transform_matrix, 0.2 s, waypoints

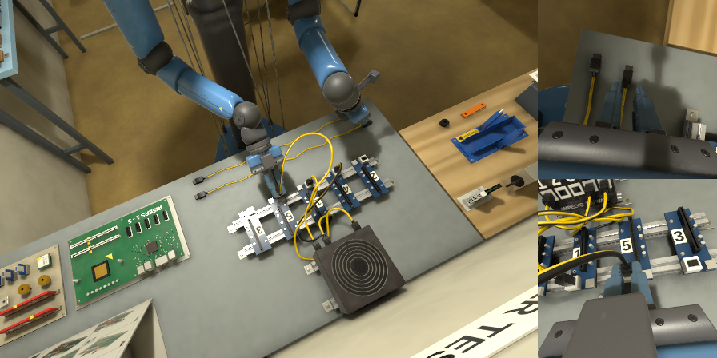R 500 -73 63, 81 1 -58, 1 -100 0, 15. L 391 267 63, 0 53 -85, 100 1 0, 20. Base. Camera 762 -171 777, -39 11 -91, 41 91 -7
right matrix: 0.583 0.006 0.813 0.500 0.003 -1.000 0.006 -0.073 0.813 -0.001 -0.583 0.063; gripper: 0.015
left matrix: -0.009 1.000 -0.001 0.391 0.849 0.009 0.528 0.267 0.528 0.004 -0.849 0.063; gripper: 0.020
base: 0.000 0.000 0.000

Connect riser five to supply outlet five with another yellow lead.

right matrix: 0.588 0.007 0.809 0.500 0.005 -1.000 0.005 -0.073 0.809 0.001 -0.588 0.065; gripper: 0.000
left matrix: -0.010 1.000 -0.001 0.391 0.849 0.009 0.528 0.267 0.528 0.004 -0.849 0.064
base: 0.000 0.000 -0.001
